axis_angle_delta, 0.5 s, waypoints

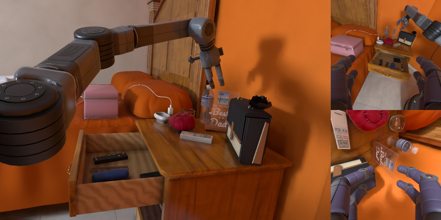R 570 -901 455, 33 -57 -76, 78 -28 55, 57, tips 22 -38 176, 22 38 176, -22 38 176, -22 -38 176. L 648 6 501, 11 -92 -38, -98 -16 12, 151, tips 22 88 176, 22 -88 176, -22 -88 176, -22 88 176. Camera -315 -319 552, 90 -35 -25, -34 -94 7

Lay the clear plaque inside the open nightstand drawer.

right position: 7.7 -3.0 -2.7; rotation: -0.47 0.52 0.72 6.7; gripper: 5.7; thumb: 0.0 0.0 -0.1; index: 0.0 0.0 0.0; middle: 0.0 0.0 0.0; ring: 0.0 0.0 0.0
left position: 0.0 0.0 0.0
